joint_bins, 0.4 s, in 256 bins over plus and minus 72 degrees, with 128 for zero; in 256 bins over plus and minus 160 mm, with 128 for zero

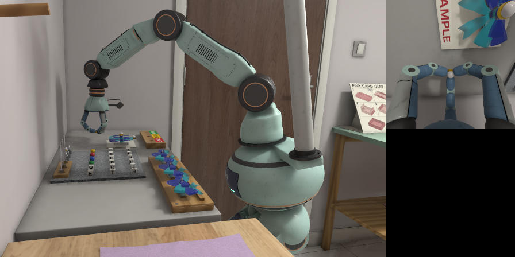R joints 25 40 74 6 55 -93, 526 -257 39, 1 0 -100, 43 90 0, 13, tips 0 -15 132, 13 7 132, -12 7 132. Torso joints 177. Base. Camera 333 1022 314, -15 -97 -19, -99 14 4

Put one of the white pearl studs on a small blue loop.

125 117 138 127 129 130 22 128 128 128 128 128 128 128 128 128 128 128 128 128
